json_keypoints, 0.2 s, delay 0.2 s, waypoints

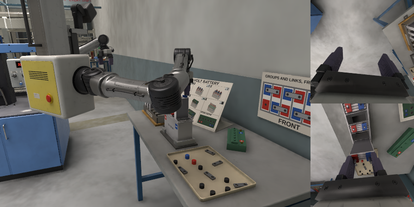R 299 -522 260, 3 3 -100, 78 -63 0, 45. L 548 233 368, 0 0 -100, 0 -100 0, 94. Base. Camera -563 -929 477, 81 52 -27, 54 -84 -3
{"right": {"points": [295.9, -525.5, 380.0, 274.1, -501.8, 259.9, 324.4, -542.5, 260.2]}, "left": {"points": [548.1, 232.7, 487.8, 548.1, 175.8, 367.8, 548.1, 289.8, 367.8]}, "base": [0.0, 0.0, 0.000]}

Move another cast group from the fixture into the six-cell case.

{"right": {"points": [297.1, -524.3, 303.8, 277.3, -504.8, 183.8, 320.6, -539.9, 183.9]}, "left": {"points": [548.3, 232.3, 487.6, 548.3, 175.3, 367.6, 548.3, 289.3, 367.6]}, "base": [0.2, 0.2, 0.001]}
